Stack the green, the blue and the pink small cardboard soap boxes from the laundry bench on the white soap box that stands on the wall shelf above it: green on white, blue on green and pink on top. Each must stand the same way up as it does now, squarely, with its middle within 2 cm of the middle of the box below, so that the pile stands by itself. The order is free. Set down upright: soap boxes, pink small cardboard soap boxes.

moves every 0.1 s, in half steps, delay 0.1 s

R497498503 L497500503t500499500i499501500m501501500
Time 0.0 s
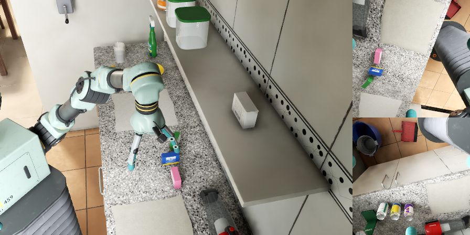C541 R384673352500600500553500585142t500418647i571541647m429541647e326647330 L488673415500600500447500415142t500582647i571459647m429459647e443649457

L499506510501500498500t500491500i492505500m508505500
L503514518498502491500t500493501i494503502m506503502
L507522527492504483500t500485504i480511505m520511505
L508528536488506476500t500498499i497502499m503502499
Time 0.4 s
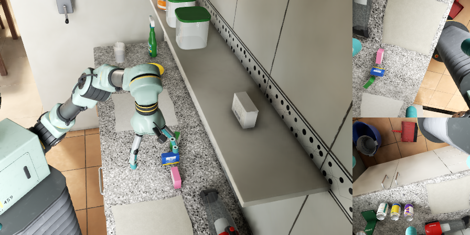C541 R384673352500600500553500585142t500418647i571541647m429541647e326647330 L489675417503600500446502416133t500575647i565463648m435463648e443649461

L514538546484508470500i501499498m499499498
L518548553480508467500t500503498i505497497m495497497
R499498502 L523556559476508466500t500497501i496502500m504502500
L525564564475508466500t500484502i478513501m522513501
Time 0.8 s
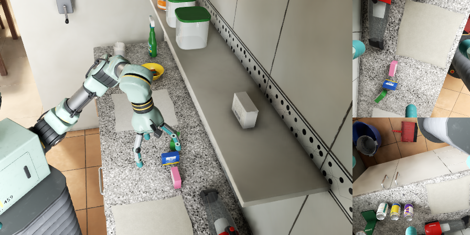C541 R384673353500600500553500585142t500418647i571541647m429541647e326647330 L493683425522597489443504418126t500572647i561465647m439465647e449652486

L528570570472506467500t500500499i501499499m499499499
L530576575472504467500
L531580580472504469500
L532586582472502469500
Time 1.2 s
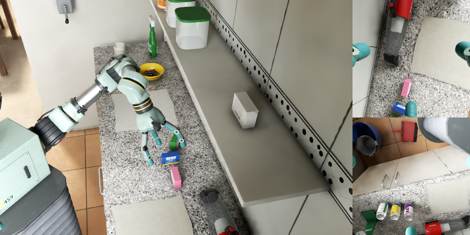C541 R384673353500600500553500585142t500418647i571541647m429541647e326647330 L499697437542586471441502420120t500570647i558466647m442466647e455668514

L534586585473500469500
L534588585476498468500i501500500m499500500
L532588584480498469500
L529588586482496468500
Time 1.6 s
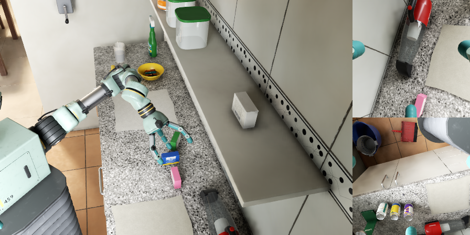C541 R385673353500600500553500585142t500418647i571541647m429541647e326647330 L507713453558569458441501419126t500571646i561464647m439464647e452693538

L527586587483496466500
L522586590484496462500
L513584591486496461500
L503580597491498458500e387622553
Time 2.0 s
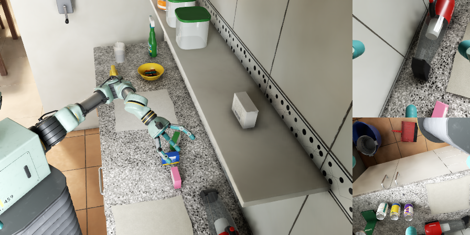C541 R385673353500600500553500585142t500418647i571541647m429541647e327647330 L513729470573549453444505418126t500571646i561465647m439465647e439718554

L490570601497498460500
L478562604500498463500
L471552608505496468500
L465544613510494472500
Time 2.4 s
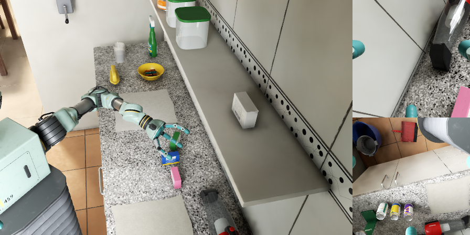C541 R385673353500600500553500585142t500418647i571541647m429541647e327647330 L512742489584528453448517417126t500571646i561465647m439465647e416740563

L461538614513492477500
L458536615514492481500
L459534613515492485500
L461534614516492488500
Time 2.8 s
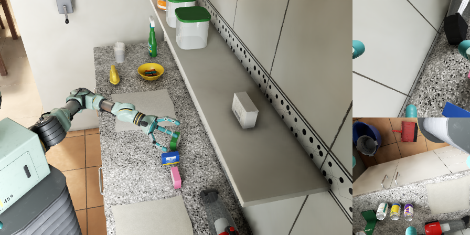C541 R384673353500600500553500585142t500418647i571541647m429541647e327647330 L505750511589519459455531416126t500571646i561465647m439465647e392746566

L464536610515492490500
L465538607515492492500
L470540596514492494500
L476544583512492493500
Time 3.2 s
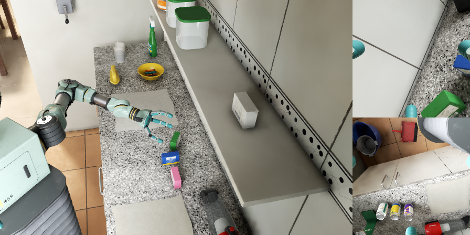C541 R384673353500600500553500585142t500418647i571541647m429541647e327647330 L499758532592518466461542418126t500571646i561465647m439465647e378734569

L486546565510494495500
L492548550509494496500
L499542531
L504536516
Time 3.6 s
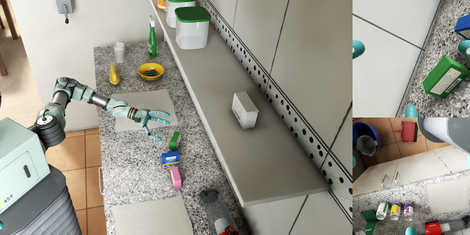C541 R385673353500600500553500585142t500418647i571541647m429541647e327647330 L496767544594517470466549420126t500571646i561465647m439465647e375732569

L505524504
hold
hold
hold
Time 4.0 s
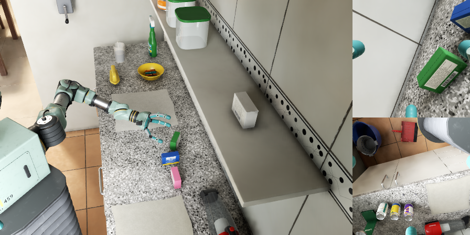C541 R385673353500600500553500585142t500418647i571541647m429541647e327647330 L498772545594517471466549420126t500571646i561465647m439465647e377735569

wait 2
L496496499
L494494500
hold
L496494499
hold
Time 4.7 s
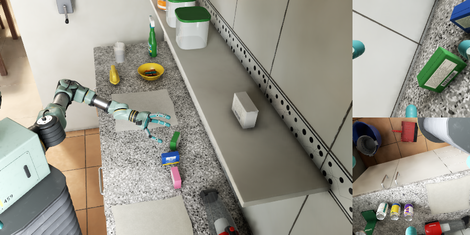C541 R385673353500600500553500585142t500418647i571541647m429541647e327647330 L497771545594517471466549420126t500571646i561465647m439465647e377734569

hold
L511506497
L524518495
L538530490
L543536489502498501500
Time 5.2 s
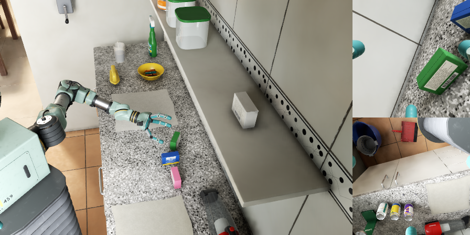C541 R384673353500600500553500585142t500418647i571541647m429541647e327647330 L499773545594517471466549420126t500571646i561465647m439465647e379736569

L541534489
L534530489
L526524491
L517518492
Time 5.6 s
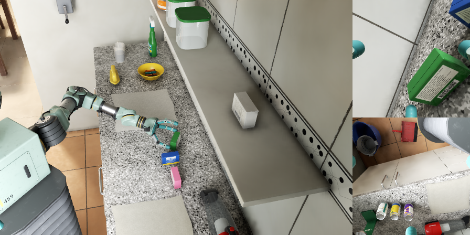C541 R385673353500600500553500585142t500418647i571541647m429541647e327647330 L508780543594517472467549420126t500571646i561465647m439465647e387744567

L507508496
L503500497
hold
hold
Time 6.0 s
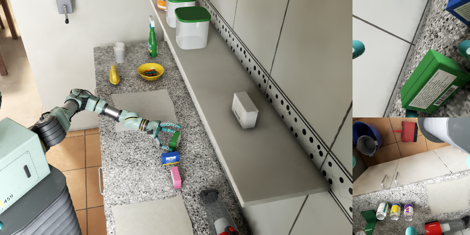C541 R385673353500600500553500585142t500418647i571541647m429541647e327647330 L510783542594518472467550420126t500571646i561465647m439465647e389746566

hold
Lt500485501m512507501
hold
Lt500487501m511507501
Lt500490499m508504499
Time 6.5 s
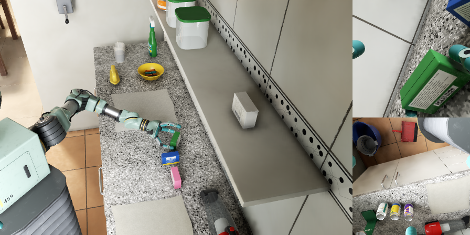C541 R385673353500600500553500585142t500418647i571541647m429541647e327647330 L510783542594518472467550420110t500558647i561465647m448470647e390746566

Lm505503499
Lt500494498m506503498
Lt500492497m507505498
Lt500490497m510508498
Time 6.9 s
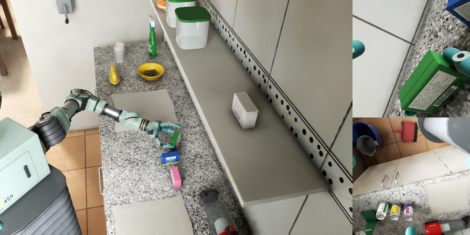C541 R385673353500600500553500585142t500418647i571541647m429541647e327647330 L510783542594518472467549420103t500553646i561465647m452471646e390746566

Lt500487497m511510499
Lt500486499m512514500
Lm510515501
Lm508517501
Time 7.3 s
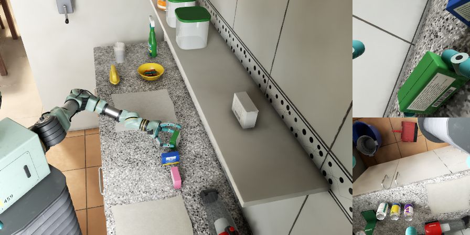C541 R385673353500600500553500585142t500418647i571541647m429541647e327647330 L510783542594518472467549420101t500549645i561465647m453470646e390746566

hold
R496494499 L496492501
R496484499e502486501 L496482501e502484501
R496468499e502468501 L496466499e502468501
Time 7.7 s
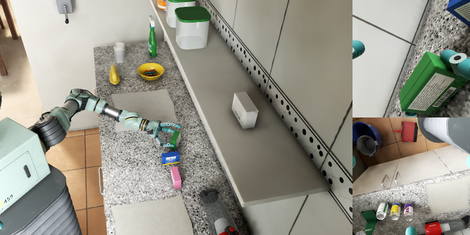C541 R385673353500600500553500585142t500418647i571541647m429541647e327647330 L510782542594518472467550420102t500549645i561465647m449471647e390746566

R496450501e501452502 L499448498e502454501
R496438499e502444509 L498436499e502446501
R496442499e502446507 L498440499e500448500
R496446499e501450502 L496444499e502450501
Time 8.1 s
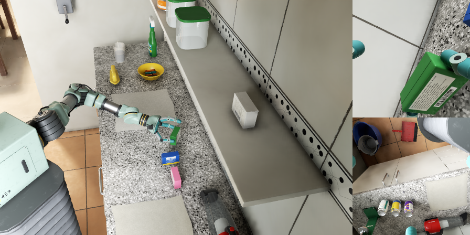C541 R385663353500600500553500585142t500418647i571541647m429541647e327639331 L510773542594518472467550420103t500549645i561465647m449472647e389739567

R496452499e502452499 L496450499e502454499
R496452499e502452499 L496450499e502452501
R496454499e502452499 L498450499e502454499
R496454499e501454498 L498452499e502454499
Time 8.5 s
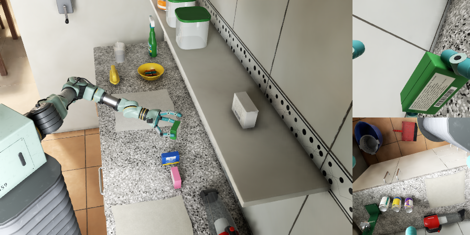C541 R385654353500600500553500585142t500418647i571541647m429541647e327630331 L510764542594518472467549420103t500549645i561465647m448472647e389729567

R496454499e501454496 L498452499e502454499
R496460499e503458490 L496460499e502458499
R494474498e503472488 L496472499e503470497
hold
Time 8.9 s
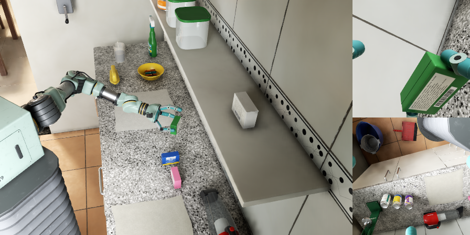C541 R385646353500600500553500585142t500418647i571541647m429541647e327621331 L510756542594518472467549420103t500549645i561465647m448472647e389721566

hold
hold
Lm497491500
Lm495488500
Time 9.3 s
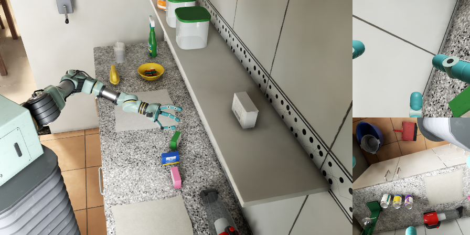C541 R385646353500600500553500585142t500418647i571541647m429541647e327620329 L510755542594518472467550420085t500538644i561465647m460486647e390719566

L498494499496500501500t500516503i485509500m494490500
L496494499477496506500t500524503i492505500m490492500
L496496499455492512500t500526502i502499500m484490500
L496496499430486519500t500520500i509494500m485491500
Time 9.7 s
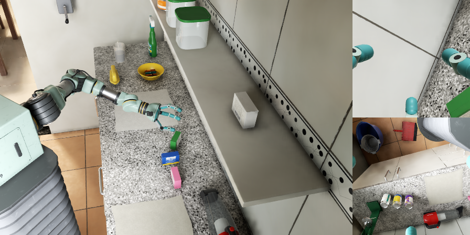C541 R385646353500600500553500585142t500418647i571541647m429541647e327620330 L510755542594518472467541415099t500556647i552470647m451472647e390718566

L498496499411484526500
L498496499400482529500
L498496499393480532500e513476506
L498496501391478533500
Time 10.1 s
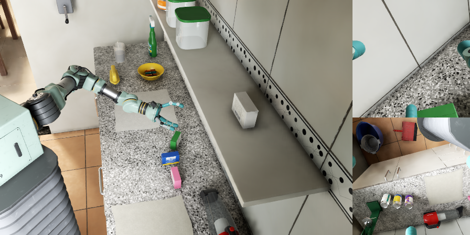C541 R384646353500600500553500585142t500418647i571541647m429541647e327620330 L510755542594517471474482405125t500571647i561464647m439465647e392714568

R496498499 L496494499389478532500
L496494499391480533500
L496496499393480532500e512480503
L498496499404482529500
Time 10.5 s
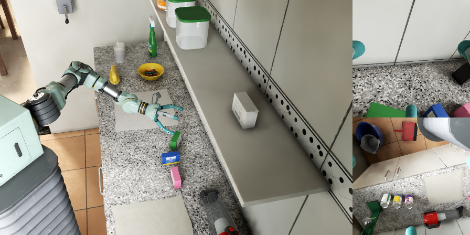C541 R385646353500600500553500585142t500418647i571541647m429541647e327620330 L510755542594518472497420440126t500571647i561464647m438465647e394710568

L498496499419484522500
L498496499437488517500
L498496501454492514500
L498494508473500507500
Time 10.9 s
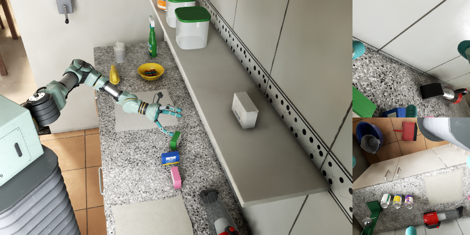C541 R385646353500600500553500585142t500418647i571541647m429541647e327620330 L510755542594518472514402487126t500571647i561464647m438465647e396707569

L499494510489510503500
L498496506498512501500e523476500
hold
hold
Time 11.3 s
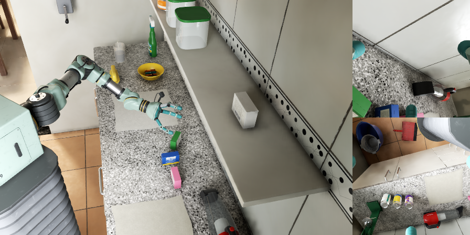C541 R385646353500600500553500585142t500418647i571541647m429541647e327620330 L511755543592518466517402494126t500571647i561464647m438465647e400702569

hold
hold
R496506499e502506501 L496504499e504506499
R496520499e502520501 L498518499e504520499
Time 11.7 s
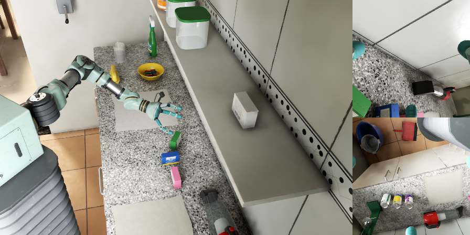C541 R385646353500600500553500585142t500418647i571541647m429541647e327620330 L510755543592518466517402494126t500571647i561464647m438465647e400702569

R496536499e502538499 L498536499e504536499
R496550499e503550497 L498548499e504550499
R496556499e504554495 L498552499e504554499
R496554499e503552497 L498550499e504552499
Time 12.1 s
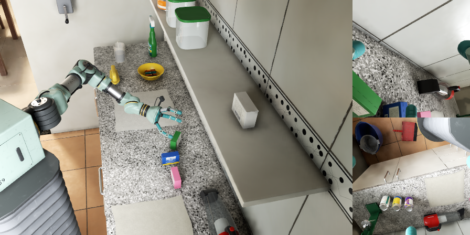C541 R385654353500600500553500585142t500418647i571541647m429541647e327626329 L511763543592518466517402494126t500571647i561464647m438465647e401708569

R496546499e502548501 L496544499e504548499
R496544499e502548501 L496544499e502548499
R496542501e501546502 L496540499e502548501
R496546501e502548501 L498544499e502548501
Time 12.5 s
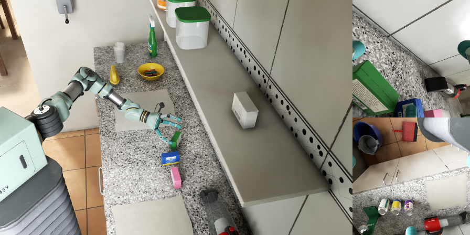C541 R385663353500600500553500585142t500418647i571541647m429541647e327636328 L510773543592518466517402494126t500571647i561464647m438465647e401718569

R496546499e501546502 L498542499e502548501
R496542499e501544504 L498540499e500546500
R496530499e501538511 L496528499e496540501
R496516499e501522511 L496514499e498524501
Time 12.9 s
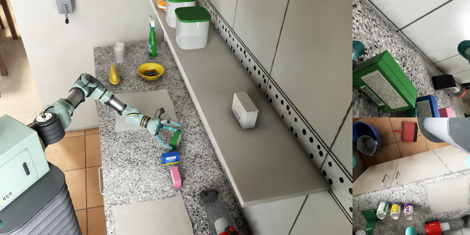C541 R385672353500600500553500585142t500418647i571541647m429541647e327645329 L511781543592518466517402494126t500571647i561464647m438465647e401727569

R496504499e502508507
hold
hold
hold
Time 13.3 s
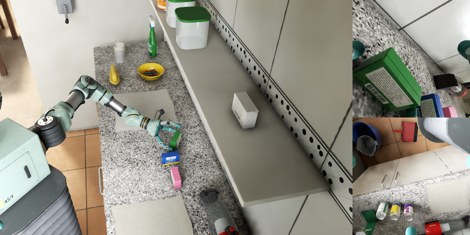C541 R385673353500600500553500585142t500418647i571541647m429541647e327647330 L510783543592518466517402494126t500571647i561464647m438465647e400730569

hold
Li489507501m511506501
hold
Li490507500m510506500
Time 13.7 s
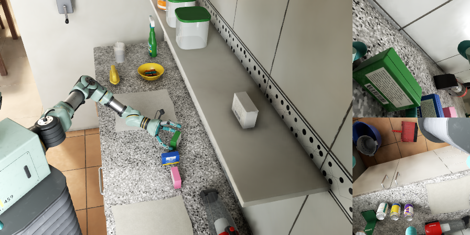C541 R385673353500600500553500585142t500418647i571541647m429541647e327647330 L511783543592518466517402494118t500571647i556467647m443467648e400730569

Li492505499m508505499
Lm506504499
Lm504502499
Li495502499m505502499
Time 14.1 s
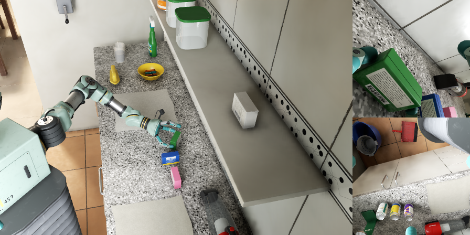C541 R385673353500600500553500585142t500418647i571541647m429541647e327647330 L511783543592518466517402494104t500571647i548473647m452473647e400730569

Li493503499m507502499
Li491503499m509503499
Li490503499m510503499
Li489503500m511504500
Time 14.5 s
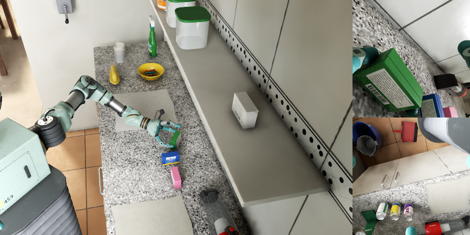C541 R385673353500600500553500585142t500418647i571541647m429541647e327647330 L511783543592518466517402494103t500571647i547474646m453474646e400730569

Li488502500m513503500
hold
R496494499 L498492499
R496484499e502484499 L498482499e502486499
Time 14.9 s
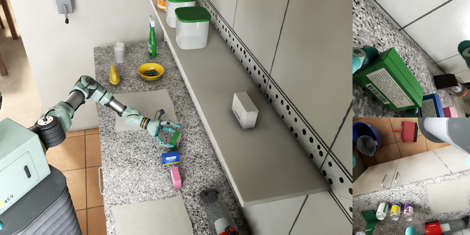C541 R385673353500600500553500585142t500418647i571541647m429541647e327647330 L511783543592518466517402494102t500571647i547474646m454474646e400730569

R496468499e502468499 L496466499e502470499
R496452499e502452501 L496450499e502454499
R494440498e500446506 L496438499e500446500
R496440499e502444509 L498438499e500446500
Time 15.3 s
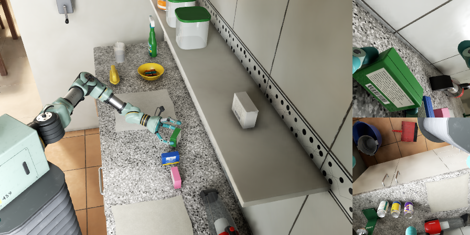C541 R385667353500600500553500585142t500418647i571541647m429541647e327642330 L511776543592518466517402494102t500571647i547474646m454474647e400725569

R496446499e503448503 L498444499e502450501
R496450499e502452499 L496448499e502452499
R496450499e502452499 L496448499e502452499
R496452499e502452499 L496448499e502452499
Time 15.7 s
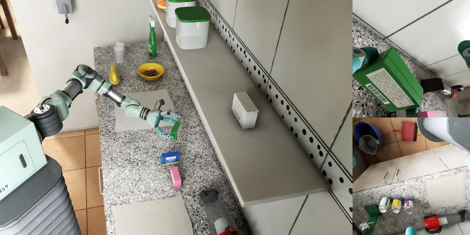C541 R385655353500600500553500585142t500418647i571541647m429541647e327630331 L511765543592518466517402494102t500571647i547474646m454474647e400712569

R496454499e502452499 L496450499e504454499
R494454498e503454497 L496452499e504454499
R494462498e503460490 L498460499e507460498
R496476499e503472488 L498474499e507472498
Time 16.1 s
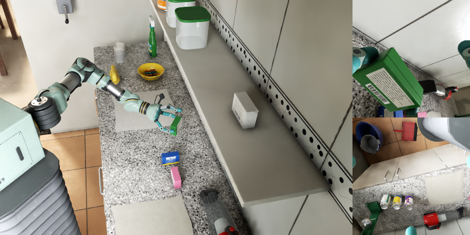C541 R385648353500600500553500585142t500418647i571541647m429541647e327623331 L511757543592518466517402494102t500571647i547474646m454474647e400705569

R496490499
hold
hold
hold
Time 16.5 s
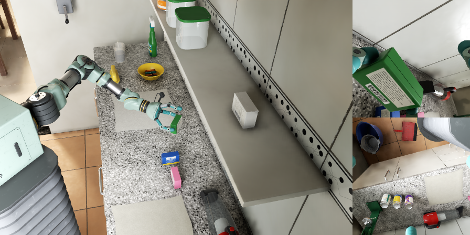C541 R385646353500600500553500585142t500418647i571541647m429541647e327620329 L511756543592518466517402494102t500571647i547474646m454474647e400702569

hold
L497486489
L498474477
L499460460
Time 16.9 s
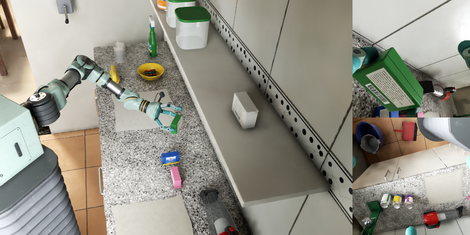C541 R385646353500600500553500585142t500418647i571541647m429541647e327620330 L511754542592518466517402494102t500571647i547474646m454474647e400702569

L499452452499502498500
L500452448
L502456451
L501458452e485536496
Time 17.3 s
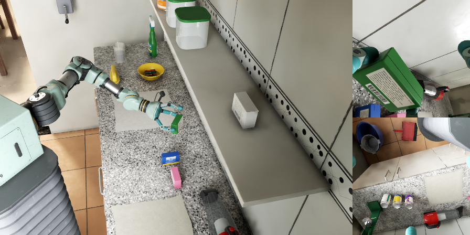C541 R385646353500600500553500585142t500418647i571541647m429541647e327620330 L511747533592517465516401494102t500571647i547474646m454474647e397704569

L500454448501502498500e504500499
L501448438e534446504
L504444428501502498500
L505440418500502500500
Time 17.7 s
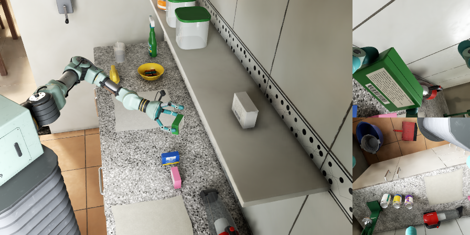C541 R385646353500600500553500585142t500418647i571541647m429541647e327619330 L512738523592516464515401494102t500571647i547474646m454474647e397703569

L506434406498502499500
L507432396498504499500
L506434392499504498500
L505436389499506498500
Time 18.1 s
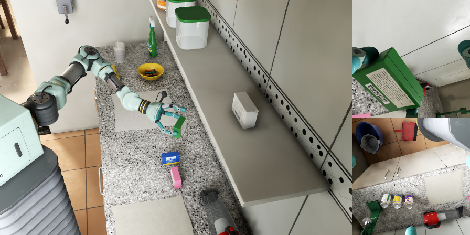C541 R385646353500600500553500585142t500418647i571541647m429541647e327620330 L514727505591516463515401494102t500571647i547474646m454474647e409689568

L506438387
L504442387500506500500
L504446385500506500500
L503448382501508498500
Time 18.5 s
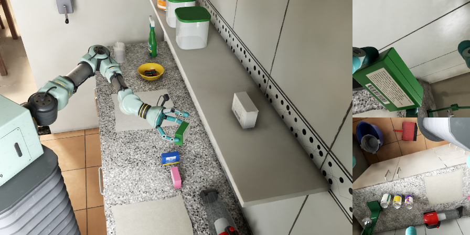C541 R385646353500600500553500585142t500418647i571541647m429541647e327620330 L515716484590515459514401494102t500571647i547474646m454475647e422686563

R496498499 L501450382501506498500
L499450381500506500500
L495450382500506500500
L491448381
